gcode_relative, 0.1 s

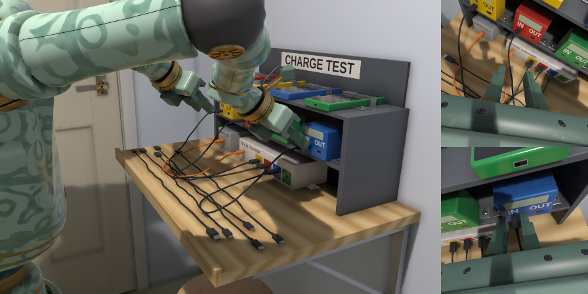R 602 -222 129, 77 0 -64, 1 -100 0, 20. L 480 -14 176, 72 26 -64, 34 -94 0, 30. Base. Camera 100 -855 372, 43 85 -30, 89 -45 -1

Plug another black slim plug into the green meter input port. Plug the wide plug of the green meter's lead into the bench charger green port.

T1 G91 G1 X-14.5 Y-1.0 Z9.4 A0.0 B-0.2 C-1.0 S24.2
T2 G91 G1 X-0.1 Y2.2 Z0.1 A0.0 B0.1 C1.0 S29.7
